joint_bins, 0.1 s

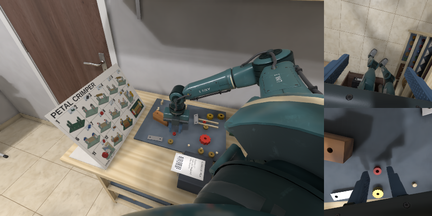R joints 87 72 -120 98 -96 58 81, 396 -415 43, 0 1 -100, -80 -60 -1, 35. L joints 102 76 -87 121 -80 101 -105, 360 329 299, 0 0 -100, 49 -87 0, 110. Torso joints 501. Base. Head -42 41. Camera 92 -56 587, 56 -51 -66, -67 -74 0

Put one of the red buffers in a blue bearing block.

125 126 127 127 127 125 127 80 128 128 128 128 128 128 128 255 128 128 128 128 128 128
